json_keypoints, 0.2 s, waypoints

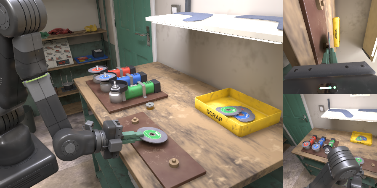R 345 -431 47, 92 -31 -24, 22 -8 97, 2. Base. Camera -54 -884 474, 62 67 -42, 71 -70 -7
{"arm": {"points": [234.1, -393.5, 75.8, 342.1, -429.8, 36.6, 347.1, -431.6, 58.2]}, "base": [0.0, 0.0, 0.000]}

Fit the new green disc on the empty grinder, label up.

{"arm": {"points": [248.0, -365.2, 145.8, 356.3, -401.5, 107.6, 360.8, -403.1, 127.3]}, "base": [0.1, 0.2, 0.000]}
